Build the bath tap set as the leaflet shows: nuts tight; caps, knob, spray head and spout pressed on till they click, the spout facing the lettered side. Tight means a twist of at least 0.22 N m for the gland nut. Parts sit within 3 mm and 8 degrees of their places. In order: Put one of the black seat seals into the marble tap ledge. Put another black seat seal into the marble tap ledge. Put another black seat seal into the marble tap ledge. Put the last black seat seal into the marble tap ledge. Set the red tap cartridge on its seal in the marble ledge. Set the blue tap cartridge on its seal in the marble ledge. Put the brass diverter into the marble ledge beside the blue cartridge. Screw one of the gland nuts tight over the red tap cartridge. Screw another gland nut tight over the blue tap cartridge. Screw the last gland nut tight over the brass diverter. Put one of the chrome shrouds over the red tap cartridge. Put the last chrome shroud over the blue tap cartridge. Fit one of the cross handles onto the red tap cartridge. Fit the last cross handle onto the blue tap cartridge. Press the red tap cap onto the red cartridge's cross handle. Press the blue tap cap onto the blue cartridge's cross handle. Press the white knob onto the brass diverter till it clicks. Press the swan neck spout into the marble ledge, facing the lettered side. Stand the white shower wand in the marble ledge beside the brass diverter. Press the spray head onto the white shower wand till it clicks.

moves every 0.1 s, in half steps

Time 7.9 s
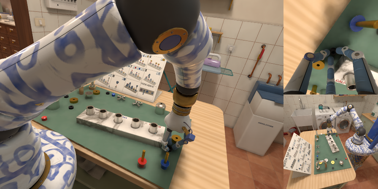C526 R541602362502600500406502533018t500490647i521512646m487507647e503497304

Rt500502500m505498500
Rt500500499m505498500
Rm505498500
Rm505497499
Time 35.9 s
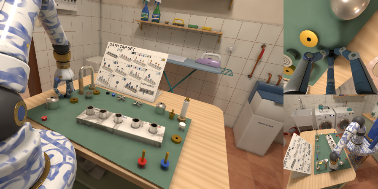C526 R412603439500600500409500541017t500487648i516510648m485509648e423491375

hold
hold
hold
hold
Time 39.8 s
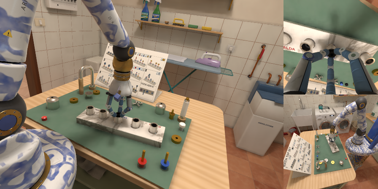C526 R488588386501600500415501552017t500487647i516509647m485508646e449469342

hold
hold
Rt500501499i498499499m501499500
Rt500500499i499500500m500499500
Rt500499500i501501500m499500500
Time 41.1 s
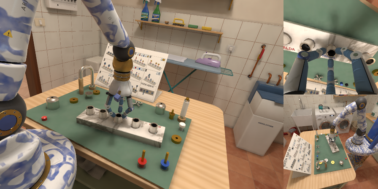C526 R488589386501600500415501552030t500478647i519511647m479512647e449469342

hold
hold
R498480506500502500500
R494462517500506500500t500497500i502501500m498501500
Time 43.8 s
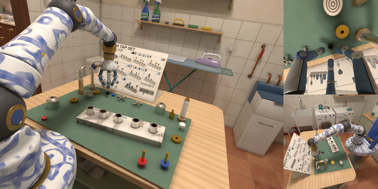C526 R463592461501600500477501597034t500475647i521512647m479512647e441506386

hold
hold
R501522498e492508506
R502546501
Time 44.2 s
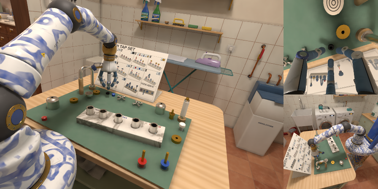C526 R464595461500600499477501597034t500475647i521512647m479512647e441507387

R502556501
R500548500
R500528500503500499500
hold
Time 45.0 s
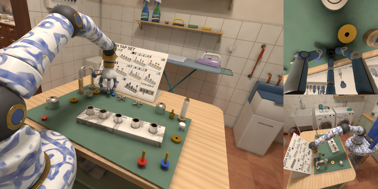C526 R464603461501600500477500597027t500479647i519511647m481511647e440511389

Rt500506500i495498500m505498500
Rt500505500i495498500m505498500
Rt500505500i495498500m505498500
Rt500501500i499499500m505497500
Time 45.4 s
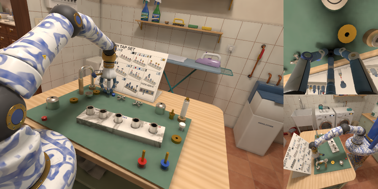C526 R464603461501600500477500597018t500483647i515509648m486508647e440510389

Rm502498499
Rt500504498i496497498m503498498
hold
hold
hold
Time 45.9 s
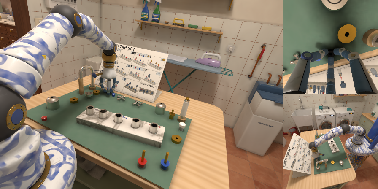C526 R464603461501600500477500597017t500484647i515509647m486508647e440510389

R499478496500498500500
R498456487500494500500
R493440458500486500500
R491438425500476500500
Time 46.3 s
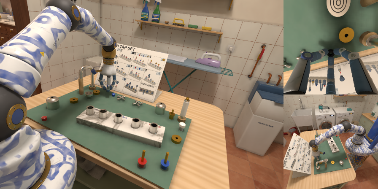C526 R463598459501600501475500597017t500484647i515509647m487508647e439503385

R489444399498466499500
R487454384498458499500
R485460379497452501500
R484462377497450501500
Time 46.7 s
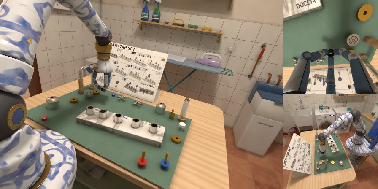C526 R460586435501600502447499585017t500484647i515509647m487508647e438482367

R486462375496450499500
R486462375496452499500
R486466382496458501500
R486474390496466501500
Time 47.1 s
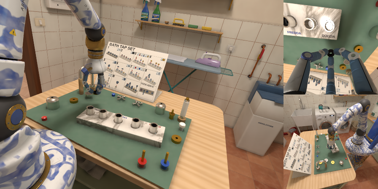C526 R458578410501600502422500562017t500484647i515509647m487508647e438469345

R490490415497476501500
R492502441498486499500
R497506470
hold
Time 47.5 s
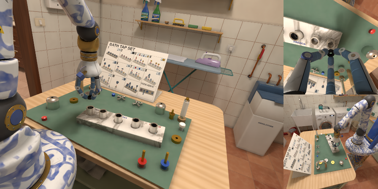C526 R456578397501600501415500552017t500484647i515509647m487508647e438465334

R501500498497500501500
R500500500
hold
hold
hold
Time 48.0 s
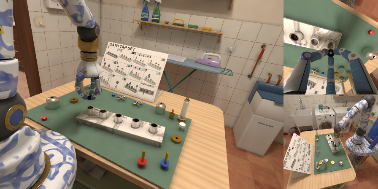C526 R456578396501600500415501552017t500484647i515509647m487508647e438465334

R501520498
R501538498
R501546498
R499540497
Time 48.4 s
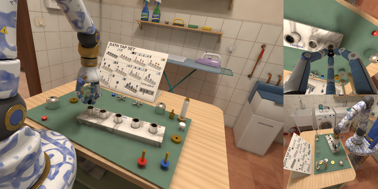C526 R456584396501600500415501552017t500484647i515509647m487508647e438466338

R501528498
R500518500
hold
hold
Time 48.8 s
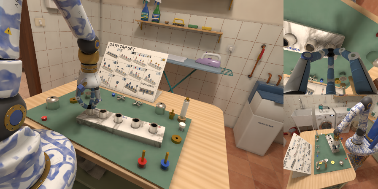C526 R456588396501600500415501552017t500484647i515509647m487508646e439467341

hold
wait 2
R500502500
hold
hold
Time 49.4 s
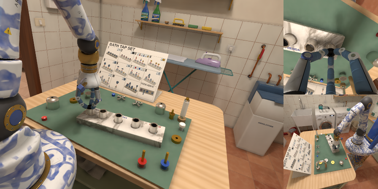C526 R456589396501600500415501552017t500484647i515509647m487508646e439467341

Rt500502499m501499500
Rt500501500i499499500
Rt500499500i501500500m499500500
Rt500499500i501501500m499501500
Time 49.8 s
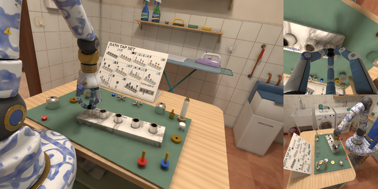C526 R456589396501600500415500552019t500482647i516509648m487508646e439467341

Rt500498500i502501500m498501500
Rt500498500i502502500m497502501
Rt500496500i504502500m495503501
Rm494504501
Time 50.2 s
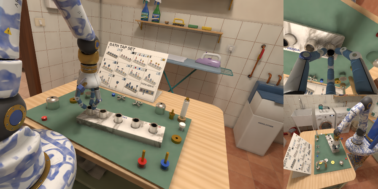C526 R456589396501600500415501552024t500479647i519511647m485509646e439467341

Rm493504501
Ri500500499m497502500
hold
Rt500500499m501499500
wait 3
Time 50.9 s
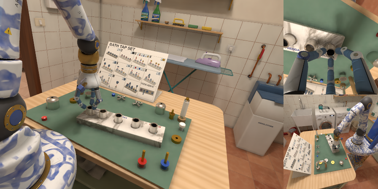C526 R456589396501600500415501552028t500478646i519511646m481511646e439468341

R504480495
R513462487500502500500t500502500i498499500m502499500
R535458465500506500500t500503499i496498498m504498498
R559466442500510500500t500511495i486492493m514492493
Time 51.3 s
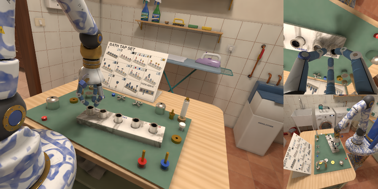C526 R461582391501600500416500555023t500480646i517510646m484510645e439465335

R577480424498512499500t500501500i499499500m501499500
R584490416498514499500t500506497i491495496m508495496
R587496415498518499500t500496503i506503504m494503504
R587498415498520499500t500501500i498499500m502499500
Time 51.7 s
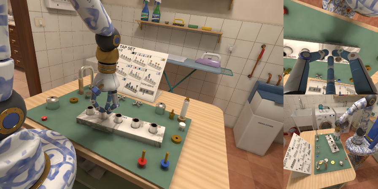C526 R479580374500600500423500564013t500484645i512507644m488507644e441464325

R589500414498520499500t500506498i491495496m509495496
R589500414498520499500t500498502i504502502m496502502
R590498412499518497500
R589498414499516497500t500494503
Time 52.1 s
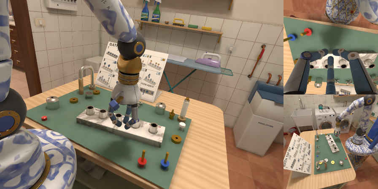C526 R497579356500600500432500573017t500483647i514508646m486508646e444463323

R584502416499514497500
R577508426498512499500
R561516442498510499500e532512530
R540522461e528512530
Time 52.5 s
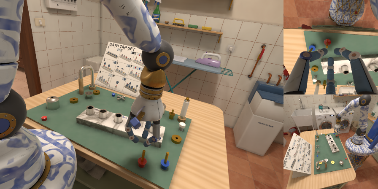C526 R511582342500600500438500579021t500481647i516509647m484509647e451465326

R519516481
hold
hold
hold
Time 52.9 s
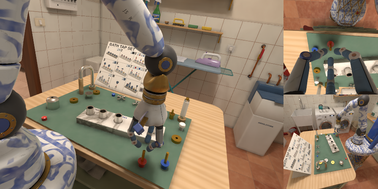C526 R513583341500600500438500579022t500481647i516509647m484509647e453466328

R503524499499502497500
R503548499
R503556499
R500548500
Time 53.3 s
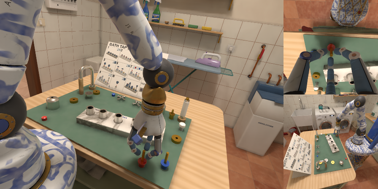C526 R513591341501600499439501579022t500481647i516509647m484509647e458468333

R500528500
R500510500
hold
Rt500503500i497499500m503499500
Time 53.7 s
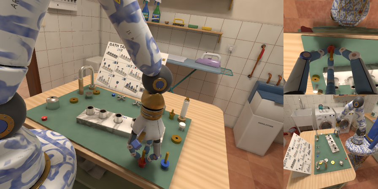C526 R513595341501600499439501579022t500481647i516509647m484509647e460470335

Rt500506500i495498500m505498500
hold
Rt500506500i495497500m505497500
Rt500506500i495497500m505497500
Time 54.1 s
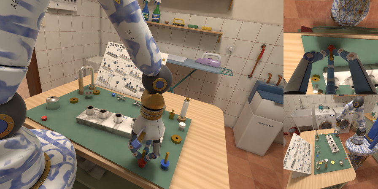C526 R513595341501600499439502579011t500488647i512507647m488507647e460470335

Rt500506500i495497500m505497500
Rt500502500i499499500m503498500
Rt500504497i494496496m506496496
Rt500508494i488493492m511493492
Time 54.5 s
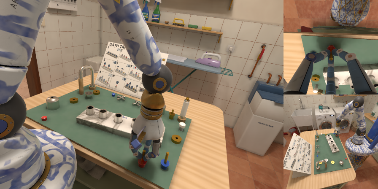C526 R513594341501600499439502579006t500490647i510506648m491506648e460470335

Rt500510494i487492491m512493491
Rt500508496i490495494m510495494
hold
Rm509495495
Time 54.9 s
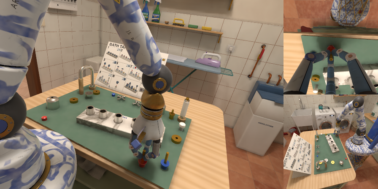C526 R513595341501600499439502579004t500491646i509505646m491505646e460470335

hold
hold
R499478502500498500500
R503454509500496500500
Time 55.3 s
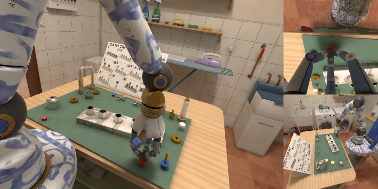C526 R513592341501600499438502579004t500491646i509505646m491505646e459469334

R512436535500488500500
R521432566500478500500t500508496i489494494m511494494
R530434590499470502500t500509495i487493492m512494493
R532440601499466502500t500510495i486492492m514493492
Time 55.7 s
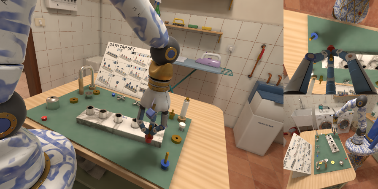C526 R518578355501600499426502567004t500491646i509505646m491505646e454467333

R533448604500468500500
R531458599500472500500
R524478580500480500500
R519496557502488501500
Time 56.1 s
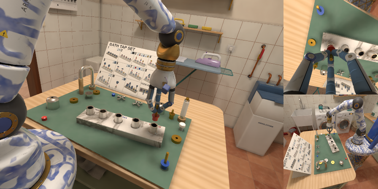C526 R523571372501600498416502554004t500491646i509505647m491505646e458471341

R510502528
hold
R500500500
hold
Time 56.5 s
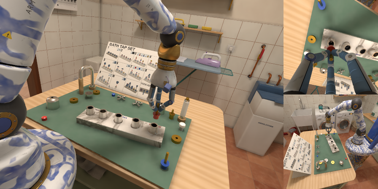C526 R524572376501600499415501553004t500491646i509505647m491505646e459472343

R500502500
R500514500
R498528499
R501536498
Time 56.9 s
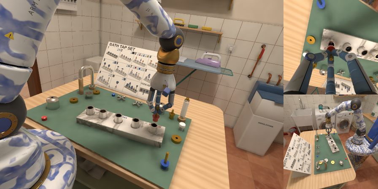C526 R524576376501600499415501553004t500491646i509505647m491505646e460473344

R501534498
R501530498
R500526500
R498524499i485493491e504508514
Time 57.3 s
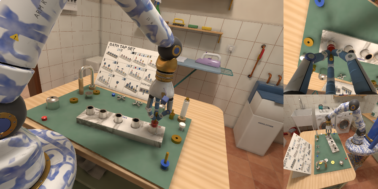C526 R524582376501600499415501553004t500491646i509505647m491505646e462474346

R500522500
hold
R500504500
hold
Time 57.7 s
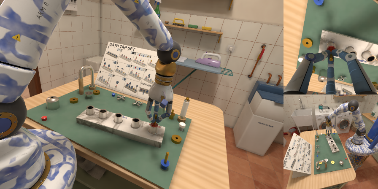C526 R524584376501600499415501553004t500491646i509506646m491505646e462475347

hold
Rt500505497i493496496m507496496
Rt500501500i499500500m501500500
Rt500499500i501500500m499500500
Rt500498500i501501500m499501500
Rt500498499i502501499m498501499
Rt500497500i502501500
Rt500494500i505503500m494503500
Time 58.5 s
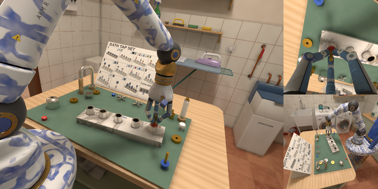C526 R524584376501600499415501553010t500488646i512507646m489507646e462475347

Rt500494500i504502500m496503500
hold
Rt500498500m499501500
hold
hold
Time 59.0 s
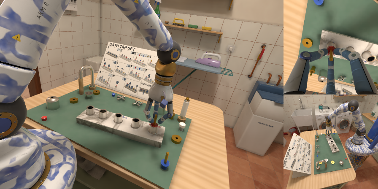C526 R524584376501600499415501553020t500482646i515509646m485509646e462475347

R500478500
R500454494t500499500i501501500m499500500
R506444470500504500500
R511450440500510500500
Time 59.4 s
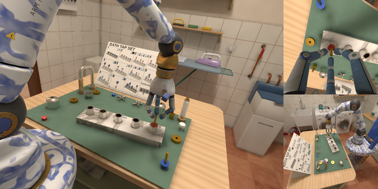C526 R524577374501600499415501553021t500482646i516509646m484509646e460473344

R519478409500516500500
R523508390500522500500
R524530388499522502500
R522536396499520502500
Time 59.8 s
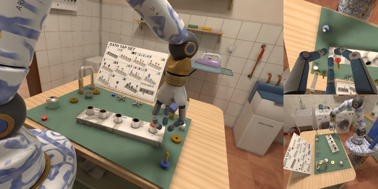C526 R528576356501600500423501563022t500481646i516510646m484509646e461470336

R515536423500514500500
R510534449498508499500
R504522474498504499500
R502508492
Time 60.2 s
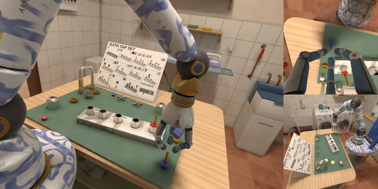C526 R532583341500600499428500570022t500481646i516510646m484509646e466472335

hold
hold
R500524500
R500548500
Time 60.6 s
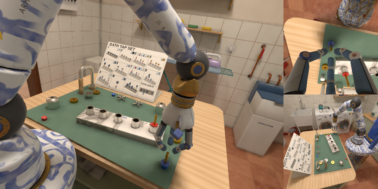C526 R532585341501600499428501570022t500481646i516510646m484509646e467472336

R500556500e528520524
R499548502
R498528499
hold
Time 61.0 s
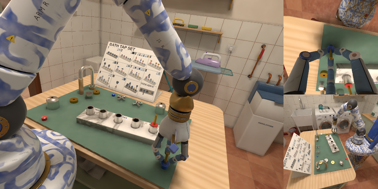C526 R532595341500600499428501570022t500481646i516510646m484509646e472476339

hold
Rt500502500i498499500m502499500
Rt500504500i496497500m504498500
hold
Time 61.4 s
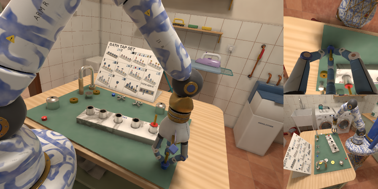C526 R531595341501600499428501570017t500484646i514508647m486508646e472476339

Rt500504500i496497500m504498500
Rt500504500i496498500m504498500
Rt500504500i496498500m504498500
Rt500504500i495498500m504498500
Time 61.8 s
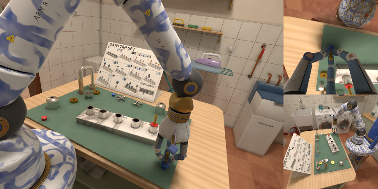C526 R531595341501600499428501570008t500488646i511506647m490506647e472476339

Rt500504500i495497500m504497500
Rt500501500i498499499m502499499
Rt500504498i493496496m507496496
Rt500508495i488493492m512493492
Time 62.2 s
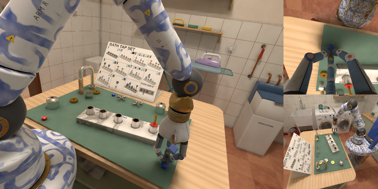C526 R531595341501600499428501570006t500489647i509505647m490506647e472476339

Rt500510494i486492491m514492491
hold
hold
R499478504
